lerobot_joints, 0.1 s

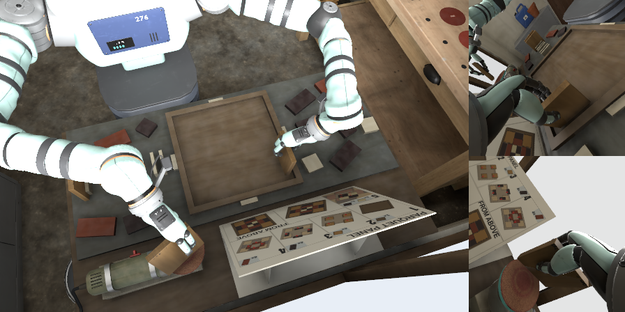R joints 98 41 -77 82 69 -59 71, 662 -9 210, 31 8 -95, 87 38 31, 9, tips 13 29 105, 20 51 105, 6 51 105. L joints 57 75 -45 86 149 -95 -44, 490 316 107, 0 -1 -100, 3 100 -1, 28, tips 13 -19 104, 20 -60 106, 5 -59 106. Torso joints 235. Base. Camera 779 41 861, -38 16 -91, 32 95 3
{"right_j1.pos": 98.3, "right_j2.pos": 40.9, "right_j3.pos": -76.8, "right_j4.pos": 82.2, "right_j5.pos": 68.6, "right_j6.pos": -58.8, "right_j7.pos": 70.5, "right_grip.pos": 11, "right_thumb_x.pos": 12.9, "right_thumb_y.pos": 29.0, "right_thumb_z.pos": 104.9, "right_index_x.pos": 19.7, "right_index_y.pos": 50.6, "right_index_z.pos": 105.0, "right_middle_x.pos": 5.7, "right_middle_y.pos": 50.6, "right_middle_z.pos": 105.4, "left_j1.pos": 57.3, "left_j2.pos": 75.0, "left_j3.pos": -44.7, "left_j4.pos": 86.2, "left_j5.pos": 148.9, "left_j6.pos": -94.6, "left_j7.pos": -44.2, "left_grip.pos": 34, "left_thumb_x.pos": 12.7, "left_thumb_y.pos": -19.1, "left_thumb_z.pos": 104.4, "left_index_x.pos": 20.1, "left_index_y.pos": -59.7, "left_index_z.pos": 105.5, "left_middle_x.pos": 5.4, "left_middle_y.pos": -59.2, "left_middle_z.pos": 105.8, "t1.pos": 234.8, "forward.pos": 0.0, "left.pos": 0.0, "turn_left.pos": 0.0}

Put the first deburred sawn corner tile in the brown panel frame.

{"right_j1.pos": 98.3, "right_j2.pos": 40.9, "right_j3.pos": -76.8, "right_j4.pos": 82.0, "right_j5.pos": 68.7, "right_j6.pos": -58.7, "right_j7.pos": 70.3, "right_grip.pos": 0, "right_thumb_x.pos": 14.5, "right_thumb_y.pos": 46.3, "right_thumb_z.pos": 98.8, "right_index_x.pos": 18.5, "right_index_y.pos": 45.1, "right_index_z.pos": 102.6, "right_middle_x.pos": 4.9, "right_middle_y.pos": 41.0, "right_middle_z.pos": 100.8, "left_j1.pos": 60.1, "left_j2.pos": 75.5, "left_j3.pos": -46.5, "left_j4.pos": 90.2, "left_j5.pos": 145.1, "left_j6.pos": -94.4, "left_j7.pos": -38.8, "left_grip.pos": 35, "left_thumb_x.pos": 12.8, "left_thumb_y.pos": -19.1, "left_thumb_z.pos": 104.4, "left_index_x.pos": 20.1, "left_index_y.pos": -60.0, "left_index_z.pos": 105.5, "left_middle_x.pos": 5.3, "left_middle_y.pos": -58.6, "left_middle_z.pos": 105.8, "t1.pos": 234.4, "forward.pos": 0.0, "left.pos": 0.0, "turn_left.pos": 0.0}
